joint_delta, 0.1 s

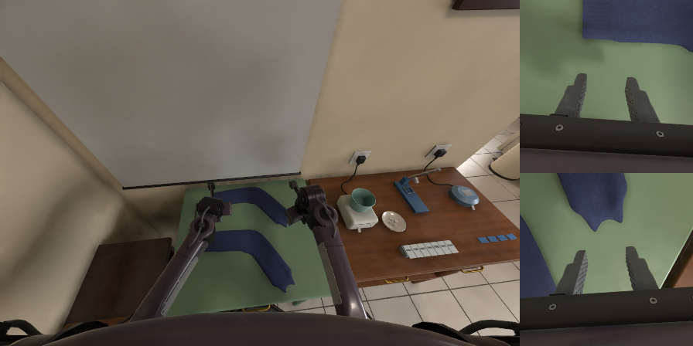R joints 0 -4 -5 96 -11 -89 -13, 471 -141 867, 11 8 -99, 48 -88 -2, 44. L joints -1 9 -21 94 13 -67 16, 518 168 852, 44 7 -90, 12 -99 -2, 44. Torso joints 855. Base. Head 0 50. Camera 131 0 1562, 64 0 -76, 0 -100 0

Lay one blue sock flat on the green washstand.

R532486510455463531449491 L515509492458521602514491 B500500500
